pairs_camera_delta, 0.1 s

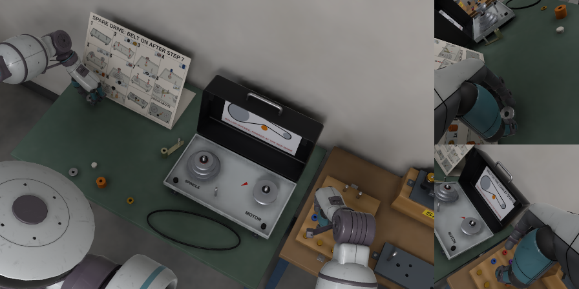R 290 206 1520, -5 49 87, -2 -87 49, 20, tips 21 30 153, 22 86 154, 9 55 93. L -478 -178 2019, -5 48 88, -89 -43 18, 22, tips 21 -33 153, 34 -74 155, 8 -77 155. Base. Camera 2537, 5 -49 -87

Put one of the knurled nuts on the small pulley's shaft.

R: position x=+0 y=+1 z=+0 thumb thumb_x=+0 thumb_y=+0 thumb_z=+0 index index_x=+0 index_y=+0 index_z=+0 middle middle_x=+0 middle_y=+0 middle_z=+0 | L: position x=+42 y=+20 z=-34 rotation rx=+0.1 ry=-1.0 rz=-1.7 grip=-15 thumb thumb_x=+2 thumb_y=-19 thumb_z=-5 index index_x=-2 index_y=+8 index_z=-2 middle middle_x=+0 middle_y=+9 middle_z=-4 | base forward=+0 left=+0 turn_left=+0.0
